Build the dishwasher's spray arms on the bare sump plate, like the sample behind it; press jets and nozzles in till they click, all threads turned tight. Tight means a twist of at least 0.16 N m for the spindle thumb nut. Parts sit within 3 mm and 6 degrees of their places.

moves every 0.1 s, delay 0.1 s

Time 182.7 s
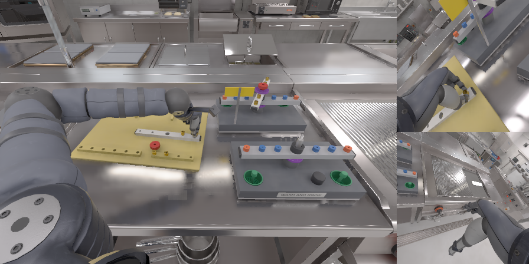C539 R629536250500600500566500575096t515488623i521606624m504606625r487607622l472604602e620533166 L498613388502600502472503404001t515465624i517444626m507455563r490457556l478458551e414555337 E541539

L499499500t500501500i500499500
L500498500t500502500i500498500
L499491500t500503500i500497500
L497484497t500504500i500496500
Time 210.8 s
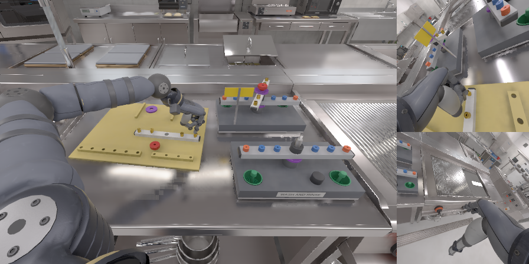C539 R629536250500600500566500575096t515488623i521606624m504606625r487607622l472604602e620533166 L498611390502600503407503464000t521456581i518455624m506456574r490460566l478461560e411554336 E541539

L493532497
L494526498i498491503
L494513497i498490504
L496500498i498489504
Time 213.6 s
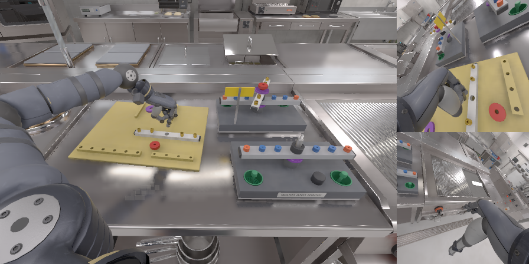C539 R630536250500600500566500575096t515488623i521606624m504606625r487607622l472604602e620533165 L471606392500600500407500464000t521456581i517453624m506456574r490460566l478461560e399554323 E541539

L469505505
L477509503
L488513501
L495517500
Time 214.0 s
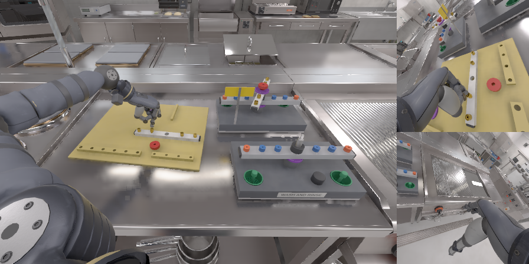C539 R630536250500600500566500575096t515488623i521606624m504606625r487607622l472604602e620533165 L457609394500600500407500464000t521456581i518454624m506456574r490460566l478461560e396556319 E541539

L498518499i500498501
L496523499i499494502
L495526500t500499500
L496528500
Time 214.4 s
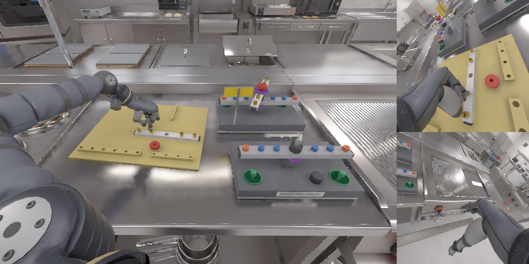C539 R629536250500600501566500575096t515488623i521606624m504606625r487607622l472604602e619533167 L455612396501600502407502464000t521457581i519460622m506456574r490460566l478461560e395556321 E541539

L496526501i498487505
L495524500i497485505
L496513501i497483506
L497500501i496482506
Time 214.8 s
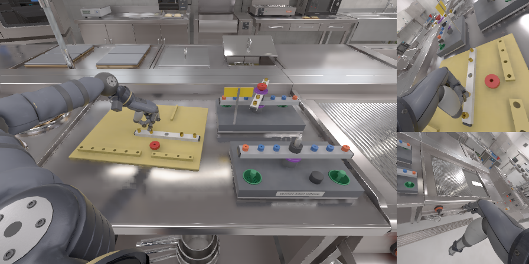C539 R629536250500600501566500575096t515488623i521606624m504606625r487607622l472604602e619533167 L456612396501600501407502464000t521458581i519462620m506456574r490460566l478461560e395556321 E541539

L499493502i497483505
L499487503
L488485502i499494502
L475489502i500502500
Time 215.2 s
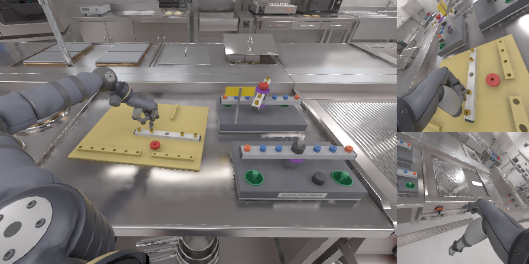C539 R629536250500600500566500575096t515488623i521606624m504606625r487607622l472604602e620532165 L455608395500600500407500464000t521456580i516448626m506456574r490460566l478461560e395555318 E541539

L472499503i501504499
L476509504i501506498
L486516503
L495518501
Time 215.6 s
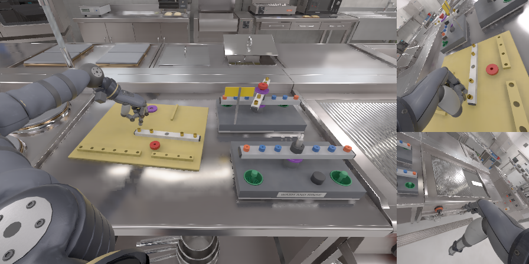C539 R630536250500600500566500575096t515488623i521606624m504606625r487607622l472604602e620533165 L444608396500600500407500464000t521456580i517451625m506456574r490460566l478461560e394556317 E541539

L499517499
L498518498i500501500
L496522497
L495525497
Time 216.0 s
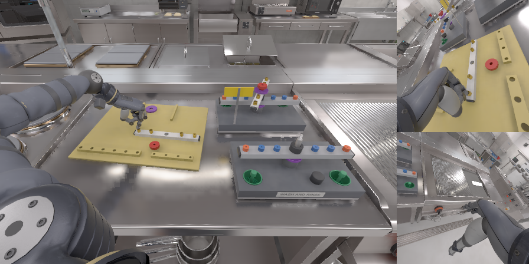C539 R629536250500600500566500575096t515488623i521606624m504606625r487607622l472604602e619533166 L443612398501600502407502464000t521456580i518457623m506456574r490460566l478461560e394556318 E541539

L494526496i499494502
L494523496i499493503
L495512497i499492503
L497499498i499492503
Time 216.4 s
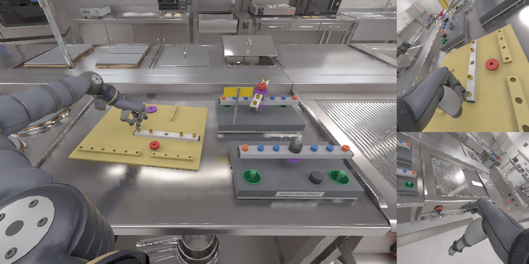C539 R629536250500600501566500575096t515488623i521606624m504606625r487607622l472604602e619533167 L443612398501600503407502464000t521457581i518459622m506456574r490460566l478461560e393556319 E541539

L499491499i499493502e500503498
L501485500i498492502
L501487499i499498501
hold
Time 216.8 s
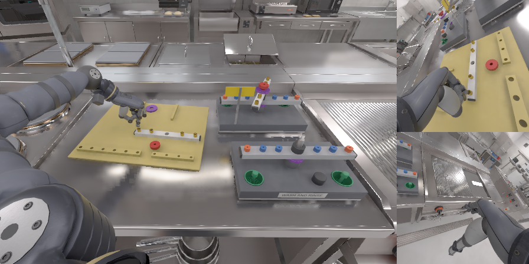C539 R630536250500600500566500575096t515488623i521606624m504606625r487607622l472604602e620533165 L443609396500600500407500464000t521456580i517452624m506456574r490460566l478461560e394556316 E541539

Li500501500
hold
hold
hold
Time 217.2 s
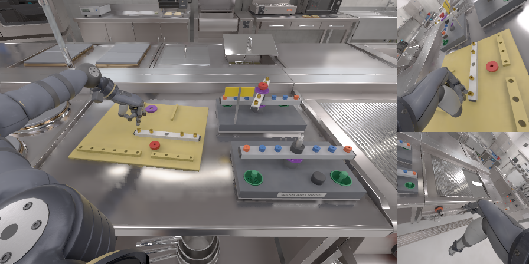C539 R629536250500600500566500575096t515488623i521606624m504606625r487607622l472604602e620533165 L443608396500600500407500464000t521456580i517452625m506456574r490460566l478461560e394556316 E541539

Lt500500502i499496501
Lt499502517i498482504
Lt497519538i497461504
Lt495542540i498449500l501500500
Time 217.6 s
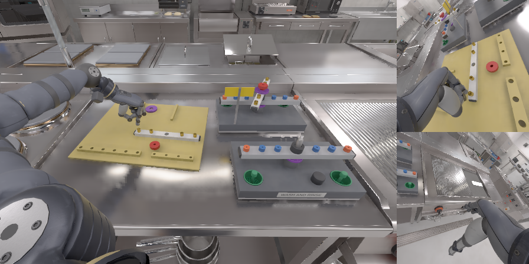C539 R629536250500600500566500575096t515488623i521606624m504606625r487607622l472604602e620533165 L443607396500600500407500464000t520457591i516444627m506456574r490460566l478461560e394556317 E541539

Lt496551524i500458496
hold
Lt499519497
Lt499507498
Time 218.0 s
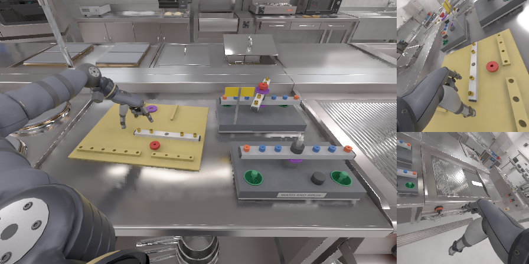C539 R629536250500600500566500575096t515488623i521606624m504606625r487607622l472604602e620533165 L443608396500600500407500464064t516506625i515397625m506456574r490460566l478461560e394556317 E541539

hold
hold
hold
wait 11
L507497499500495500500t500492502i499514502
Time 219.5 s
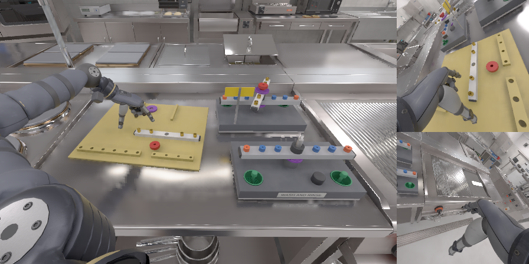C539 R630536250500600500566500575096t515488623i521606624m504606625r487607622l472604602e620533165 L443608396500600500407500464072t515513623i515394624m506456574r490460566l478461560e394556317 E541539

L514494498500489500500t500488502i499518502
L516496497500485500500t500487501i500515501
L515498497500484500500t500489500i500511500
L514499497500483500500t500491500i500511500
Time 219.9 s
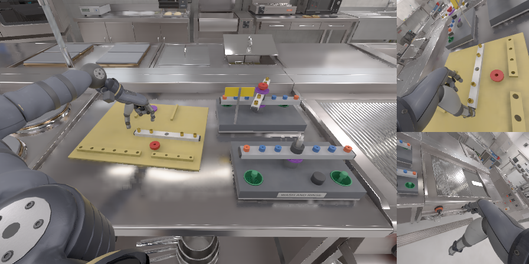C539 R629536250500600500566500575096t515488623i521606624m504606625r487607622l472604602e620533165 L449606395500600500416500446048t515498625i515414626m506456574r490460566l478461560e392556314 E541539

L513500498500482500500t500489500i500511500
L513501498500483500500t500490500i500505500
L514501498500483500500t500491500i500504500
L514501498500482499500t500501500i500504500
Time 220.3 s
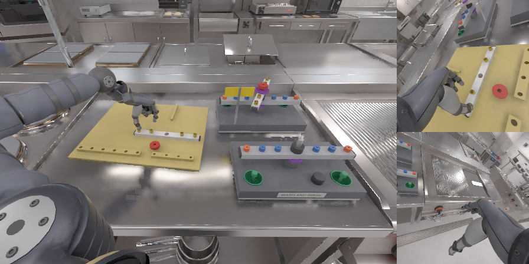C539 R630536250500600500566500575096t515488623i521606624m504606625r487607622l472604602e620533165 L454606395499600500431499428033t515487625i515423626m506456574r490460566l478461560e392555313 E541539

L513502498500482500500t500497500i501509499m500500499r500500498l501499499
L513502498500483500500t500497500i500501500m500500501r500499500l501500500
L513502498500483500500i500498500m500500501r500500501
L513502498500482500500t500497499r500500501
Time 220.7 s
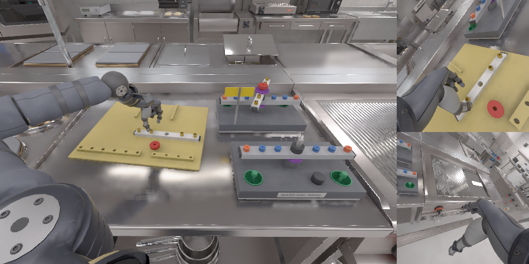C539 R629536250500600500566500575096t515488623i521606624m504606625r487607622l472604602e620533165 L461607394500600500455500411027t515483625i515427625m506456575r490460566l479461559e393554316 E541539

L514502497500482500500t500498500
L514503497500483500500t500499500
L515505498500484500500
L514509498500488500500
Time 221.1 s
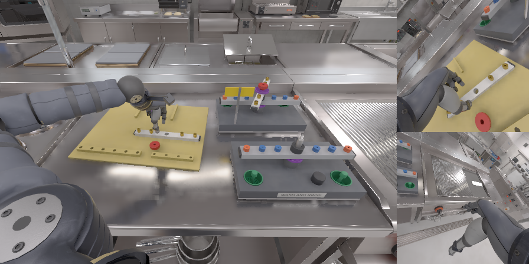C539 R629536250500600500566500575096t515488623i521606624m504606625r487607622l472604602e620533165 L467608393500600500477500403026t515482625i515425625m506456575r490460566l479461560e396554319 E541539

L512511498500493500500
L507508498
hold
hold
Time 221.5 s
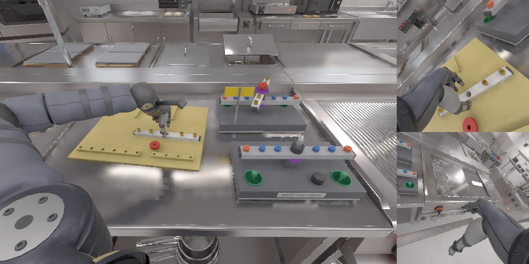C539 R629536250500600500566500575096t515488623i521606624m504606625r487607622l472604602e620533165 L471612392500600500486500401026t515482625i515425625m506456575r490460566l479461560e399554324 E541539

hold
L500507501t500495500i500504500
L501514501i500505500
L500515500t500495500i500505500
L500510500t500495500i500505500
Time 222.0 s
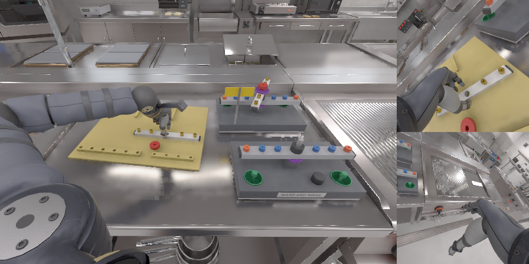C539 R629536250500600500566500575096t515488623i521606624m504606625r487607622l472604602e620533165 L471615392500600500486500401021t515478625i515428626m506456575r490460566l479461560e400554324 E541539

L500505500t500495500i500505500
Lt500495500i500505500
Lt500500499i500506500
Li500506500
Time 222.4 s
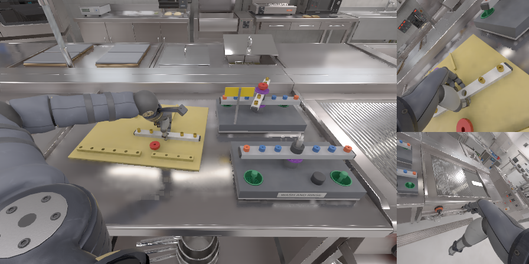C539 R630536250500600500566500575096t515488623i521606624m504606625r487607622l472604602e620533165 L471618392500600500486500401015t515474625i515433626m506456575r490460566l479461560e400555325 E541539

Li500507500
Li501508499
L499501499i500505499
Lt501493499i502510497m500500498r500500499l500499499
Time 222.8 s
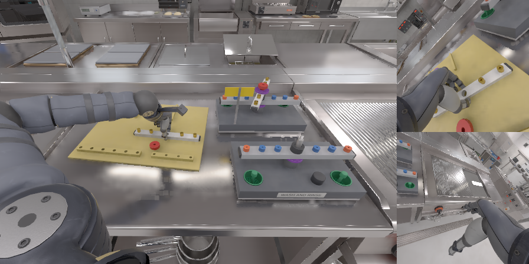C539 R629536250500600500566500575096t515488623i521606624m504606625r487607622l472604602e620533165 L471617392500600500486500401014t515476624i515437627m506456575r490460566l479461560e400555325 E541539

L499498499t501486497i502515495m500500497r500500497l500500498
L500493499500501500500t501482495i503519493m500500497l501500497
L504482499500503500500t501482495m500500497r500500497l501500497
L509472497500506500500t501481495m500500497r500500497
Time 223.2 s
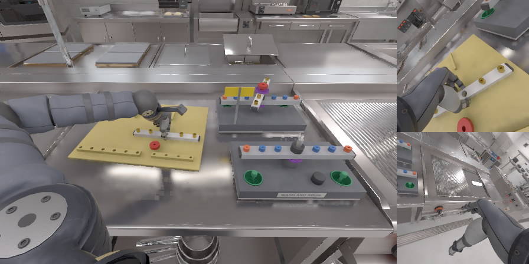C539 R630536250500600500566500575096t515488623i521606624m504606625r487607622l472604602e620533165 L471616392500600500485500401012t515475624i515439626m506456572r490460564l479461557e400554324 E541539

L519466492500511500500m500500497r500500497l500500498
L528462488500515500500m500500497r500500497l500500498
L532463487500518500500
L533467486500518500500t502482496m500500497r500500497l500499498
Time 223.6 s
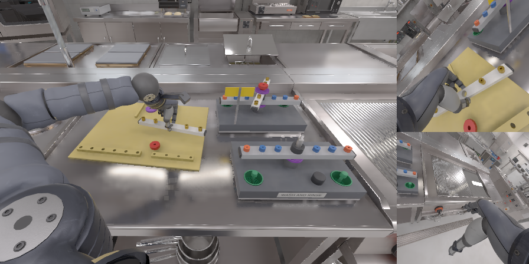C539 R630536250500600500566500575096t515488623i521606624m504606625r487607622l472604602e620533165 L480600388500600500467500406012t515474624i515439626m506456568r490460560l479461554e402554326 E541539

L533470486500518500500
L533471486500518500500m500500497r500499498l500499498
L533473486500518499500
Re500500500 L533474486499518499500t502482495m500500497r499499499l500499499e517492514
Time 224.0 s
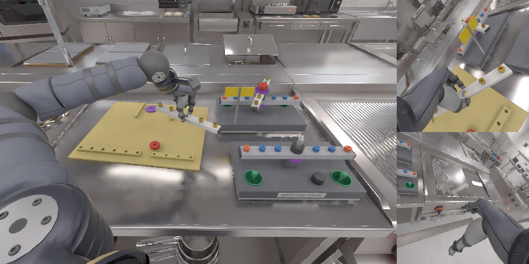C539 R629536250500600500566500575096t515488623i521606624m504606625r487607622l472604602e620533165 L495587382500600501442500419012t515474624i515439626m506456565r491460558l479460552e408553332 E541539

L532476487499518500500
L532476487500518500500
L533478486500518500500m500499499r500499499l500499499
L533479486500518500500
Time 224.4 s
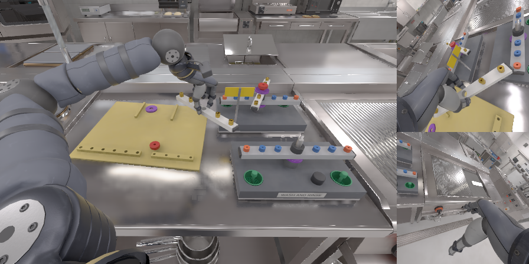C539 R629536250500600500566500575096t515488623i521606624m504606625r487607622l472604602e620533165 L508578376500600500424500435012t515474624i515439626m506456563r490459557l478459551e415550337 E541539

L534479486500518499500
L534480486500518499500r500498499
L534481485500518500500e528489512
L534482485500517500500e530488511
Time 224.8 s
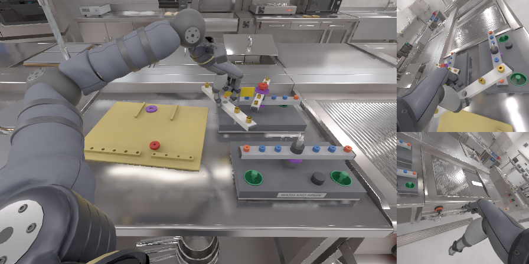C539 R629536250500600500566500575096t515488623i521606624m504606625r487607622l472604602e620533165 L523569370500600500409500459013t515474624i515439626m506455562r490458556l478458551e427546344 E541539

L535483485500517500500e532489510
L536485485500518500500
L537487484500518500500
L539489484500518499500
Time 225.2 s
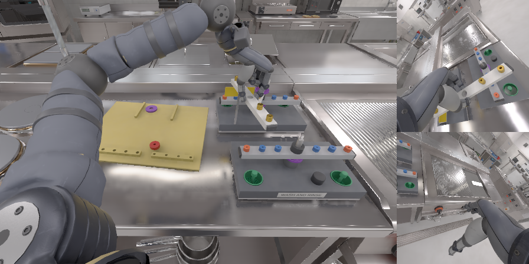C539 R630536250500600500566500575096t515488623i521606624m504606625r487607622l472604602e620533165 L538562364500600500401500485013t515474624i515439626m506455562r490457555l478458551e442541349 E541539

L540492483500518499500
L541496483500518500500
L541504483500518500500e541498500
L539515483500517500500
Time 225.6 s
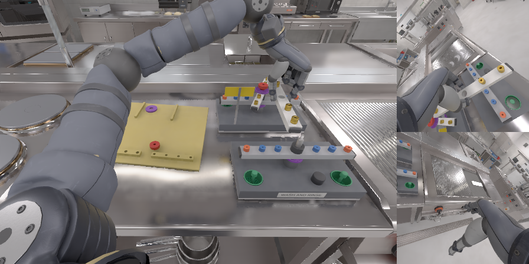C539 R629536250500600500566500575096t515488623i521606624m504606625r487607622l472604602e620533165 L556558356500600500401500513013t515474624i515439626m506455562r490457555l478458550e461539351 E541539

L531529486500517499500
L522538490500516499500
L511536496500511500500
L504528499500505500500
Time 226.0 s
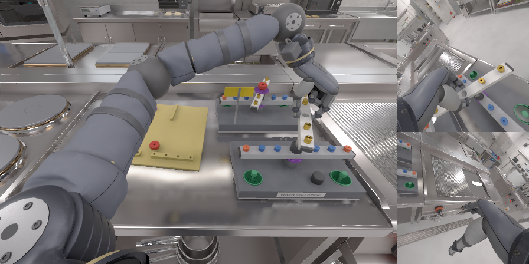C539 R629536250500600500566500575096t515488623i521606624m504606625r487607622l472604602e620533165 L570570350500600500408500539013t515474624i515439626m506455562r490457555l478458550e475545351 E541539

L500515499
L499504499
hold
hold
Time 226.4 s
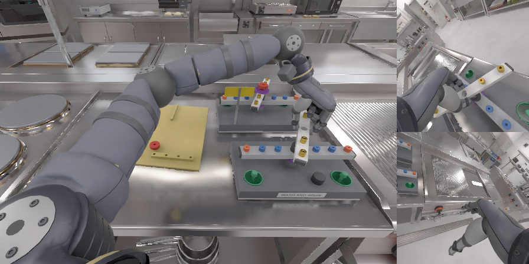C539 R629536250500600500566500575096t515488623i521606624m504606625r487607622l472604602e620533165 L572578349500600500410500543013t515474624i515439626m506455562r490457555l478458550e476549351 E541539

hold
hold
hold
L499498500
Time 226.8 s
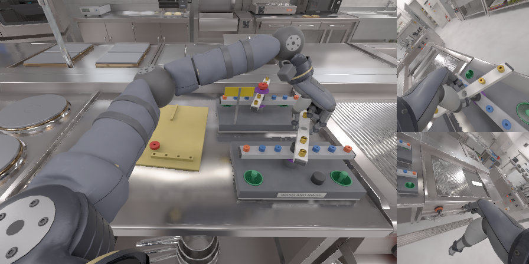C539 R629536250500600500566500575096t515488623i521606624m504606625r487607622l472604602e620533165 L572578350500600500410500543013t515474624i515439626m506455562r490457555l478458550e476549351 E541539

hold
hold
hold
L501500498501500500500
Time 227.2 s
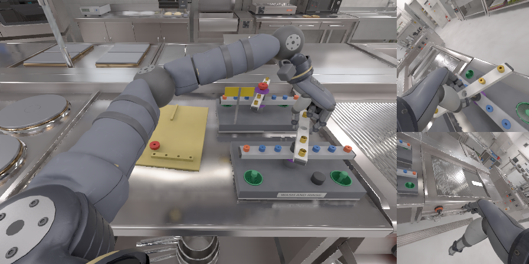C539 R629536250500600500566500575096t515488623i521606624m504606625r487607622l472604602e620533165 L572578350500600500410500543013t515474624i515439626m506455562r490457555l478458550e476549351 E541539

L503502496502500501500
L502504496
L501507498e499499500
L500511500
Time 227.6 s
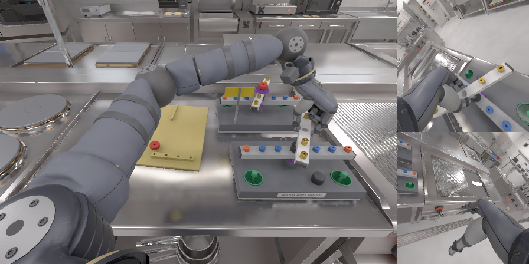C539 R629536250500600500566500575096t515488623i521606624m504606625r487607622l472604602e620533165 L572579349499600502410498543013t515474624i515439626m506455562r490457555l478458550e476549351 E541539

L500514500
L499516500
L500515500t502481494i503517494
L500512500
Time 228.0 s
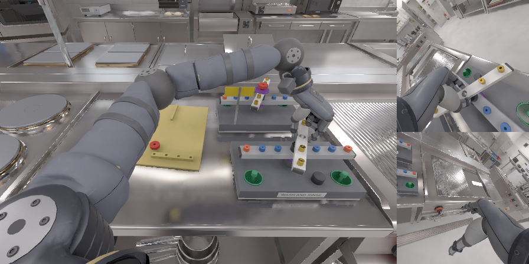C539 R629536250500600500566500575096t515488623i521606624m504606625r487607622l472604602e620533165 L572585349499600502410498543013t515474624i515439626m506455562r490457555l478458550e476551351 E541539

L499508500
hold
L500501499
hold
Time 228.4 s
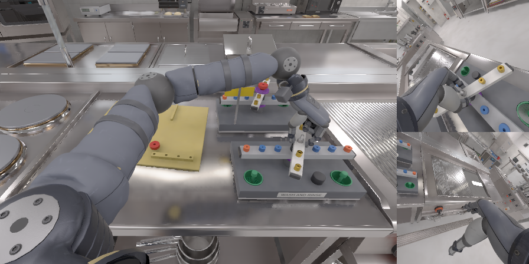C539 R629536250500600500566500575096t515488623i521606624m504606625r487607622l472604602e620533165 L572589349499600502410498543012t515474624i516439626m506455562r490457555l478458550e475553351 E541539

hold
L500500500t502486497i502513496
Lt501495499i501504499
L500499500t500501500i500499500
L500496500t500502500i500498500
L500487500t500503500i500497500
L497477502500498500500t500504500i499496500
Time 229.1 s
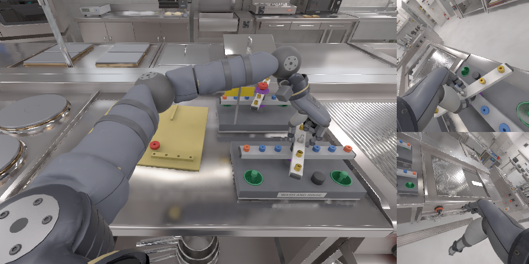C539 R629536250500600500566500575096t515488623i521606624m504606625r487607622l472604602e620533165 L572588349499600502410498543016t515476624i516436626m506455562r490457555l478458550e475553351 E541539

L484472511500493500500t500511500i499486499m500501505r500502504l500502504
L471471520500487500500t500517500i500480499m500501506l500501503e470483502
L462476526500484500500t500512500m500500506r500502507l501502505
L458482530500483500500t500505500i500492500m500500506r500501504l501501502
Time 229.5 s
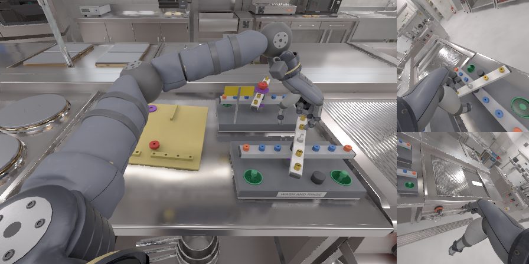C539 R629535250500600500566500575096t515488623i521606624m504606625r487607622l472604602e620532166 L561574356499600502404499527040t515492624i515417625m506456568r490459560l478460554e464545352 E541539

L458487531500482500500m500500505l500500502
L458490531500482500500m500501504r500500502l500500502
L458493531500482500500e463497495
L458495530500482500500r500500502e466497494
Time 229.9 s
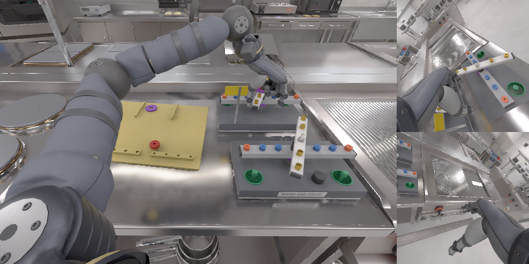C539 R629535250500600500566500575096t515488623i521606624m504606625r487607622l472604602e620532166 L545569369499600501400499503041t515492624i515415626m506456573r490459563l478460557e451545351 E541539

L459496530500482500500m500500501r500500502l500500502e469501493
L459498530500482500500e471502492
L460499529500481500500e473500491
L461500528500481500500l501500501
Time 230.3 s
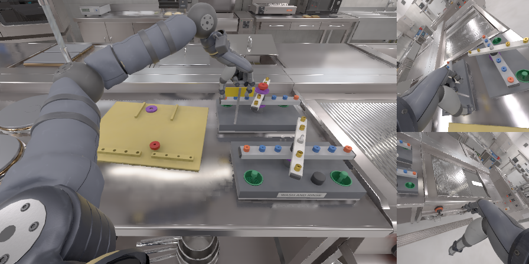C539 R630536250500600500566500575096t515488623i521606624m504606625r487607622l472604602e620533165 L527569382499600501403499475041t515492624i515415626m506456574r490459566l478460559e436546348 E541539

L461501528500482500500
L461502528500482500500
L461503528500481500500
L461504528500481501500
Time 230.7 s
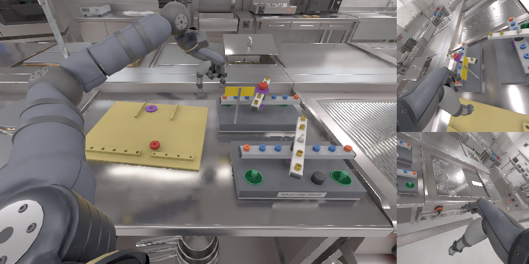C539 R630535250500600500566500575096t515488623i521606624m504606625r487607622l472604602e620533165 L509569395500600500415500448041t515492624i515415626m506456574r490459566l479461560e426547344 E541539

L461506528500482501500
L462507528500482500500
L462508528500482500500
L461509528500481500500e490501494
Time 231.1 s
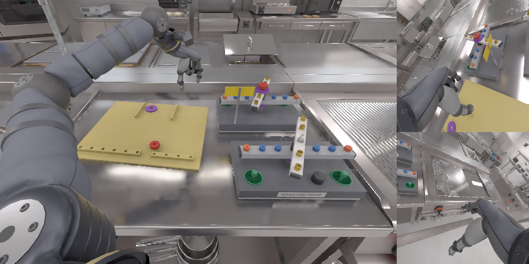C539 R629535250500600500566500575096t515488623i521606624m504606625r487607622l472604602e620533165 L492572407500600499433499426041t515492624i515415626m506456574r490459566l479460560e420549340 E541539

L461511528501481500500e491499494
L461513528501482500500
L462515528500482500500
L462518528500481500500
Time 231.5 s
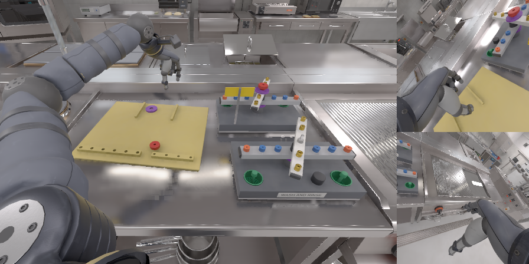C539 R630536250500600500566500575096t515488623i521606624m504606625r487607622l472604602e620533165 L473579422500600499460499408041t515492624i515415626m506456574r490459566l479460560e416550338 E541539

L462521528501481501500
L462525527501482501500
L465530525500482500500
L468535523500482500500
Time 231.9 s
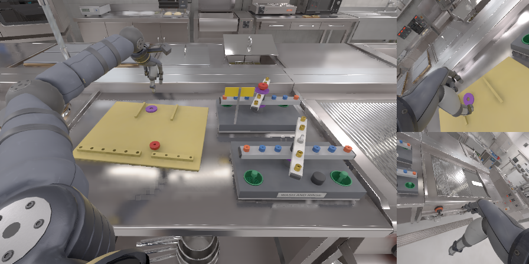C539 R630536250500600500566500575096t515488623i521606624m504606625r487607622l472604602e620533165 L456590434500600499487499401041t515492624i515415626m506456574r490459566l479460560e417552339 E541539

L474541519501483500500
L481544515501485501500
L489539509501490500500
L496530503501495500500
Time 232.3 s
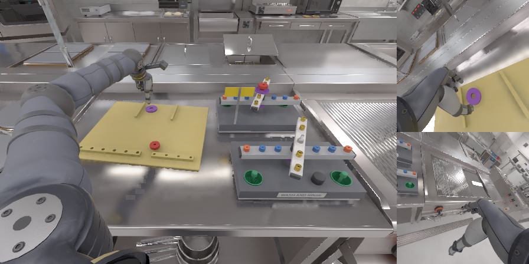C539 R630536250500600500566500575096t515488623i521606624m504606625r487607622l472604602e620533165 L447606440500600500508500400041t515492624i515415626m506456574r490459566l479460560e419555340 E541539

L499516500
hold
hold
hold
L501509499t500496500i500504500e500497501
